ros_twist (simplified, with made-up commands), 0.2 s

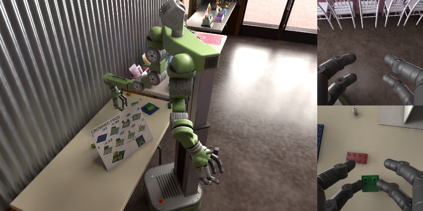R 302 -423 115, -29 39 -87, 80 61 0, 44, tips 18 -30 147, 18 30 147, -18 17 145, -18 -18 145. L 74 605 451, -45 46 -77, 71 71 0, 43, tips 18 30 146, 18 -30 147, -18 -30 147, -18 30 147. Base. Camera 487 1104 1279, -24 -76 -60, -95 30 1

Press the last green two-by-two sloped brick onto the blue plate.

right_twist: {linear: {x: -0.146, y: -0.056, z: 0.007}, angular: {x: 0.01, y: 0.02, z: 0.72}}
right_gripper: {position: 0.044}
right_thumb: {thumb_x: 0.000, thumb_y: 0.000, thumb_z: 0.000}
right_index: {index_x: 0.000, index_y: 0.000, index_z: 0.000}
right_middle: {middle_x: 0.000, middle_y: 0.000, middle_z: 0.000}
right_ring: {ring_x: 0.000, ring_y: 0.000, ring_z: 0.000}
left_twist: {linear: {x: 0.000, y: 0.000, z: 0.000}, angular: {x: 0.00, y: 0.00, z: 0.00}}
left_gripper: {position: 0.043}
left_thumb: {thumb_x: 0.000, thumb_y: 0.000, thumb_z: 0.000}
left_index: {index_x: 0.000, index_y: 0.000, index_z: 0.000}
left_middle: {middle_x: 0.000, middle_y: 0.000, middle_z: 0.000}
left_ring: {ring_x: 0.000, ring_y: 0.000, ring_z: 0.000}
cmd_vel: {linear: {x: 0.000, y: 0.000}, angular: {z: 0.00}}
